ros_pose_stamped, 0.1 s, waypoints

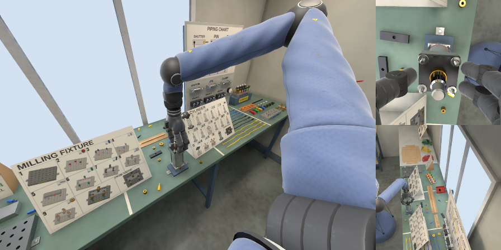R 582 -220 188, 0 0 -100, -99 -14 0, 61, tips 0 -42 177, 15 41 178, -15 42 178. Base. Camera 134 -48 634, 73 -39 -57, -47 -88 0
pose: {position: {x: 0.5822, y: -0.2196, z: 0.1884}, orientation: {x: -0.754, y: 0.657, z: 0.001, w: 0.000}}
gripper: {position: 0.0612}
thumb: {thumb_x: 0.0000, thumb_y: -0.0422, thumb_z: 0.1768}
index: {index_x: 0.0152, index_y: 0.0414, index_z: 0.1781}
middle: {middle_x: -0.0152, middle_y: 0.0416, middle_z: 0.1780}
base: {forward: 0.0000, left: 0.0000, turn_left: 0.000}

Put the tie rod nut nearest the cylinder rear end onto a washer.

pose: {position: {x: 0.5833, y: -0.2186, z: 0.2241}, orientation: {x: -0.754, y: 0.657, z: 0.001, w: 0.000}}
gripper: {position: 0.0639}
thumb: {thumb_x: 0.0000, thumb_y: -0.0442, thumb_z: 0.1768}
index: {index_x: 0.0152, index_y: 0.0422, index_z: 0.1782}
middle: {middle_x: -0.0152, middle_y: 0.0422, middle_z: 0.1780}
